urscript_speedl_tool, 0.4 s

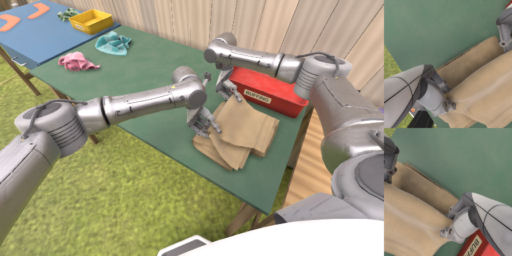R 188 542 574, 64 58 -50, -49 81 31, 5, tips 15 31 135, 25 53 135, 9 53 136, -12 51 132. L 84 541 410, 72 58 -37, 49 -81 -31, 8, tips 15 -30 135, 26 -53 135, 9 -54 136, -12 -53 132. Base. Head -20 52. Camera 629, 0 79 62, 100 0 0

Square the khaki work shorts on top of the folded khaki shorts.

speedl(in_tool([0.000, 0.010, 0.002, 0.03, 0.00, 0.02]), a=5) # right
rq_move(255) # right
set_thumb([0.000, 0.000, 0.000]) # right
set_index([0.000, 0.000, 0.000]) # right
set_middle([0.000, 0.000, 0.000]) # right
set_ring([0.000, 0.000, 0.000]) # right
speedl(in_tool([0.001, -0.009, 0.002, -0.04, 0.00, 0.00]), a=5) # left
rq_move(255) # left
set_thumb([0.000, 0.000, 0.000]) # left
set_index([0.000, 0.000, 0.000]) # left
set_middle([0.000, 0.000, 0.000]) # left
set_ring([0.000, 0.000, 0.000]) # left
set_base([0.000, 0.000, 0.000])
set_head([0.00, 0.00])
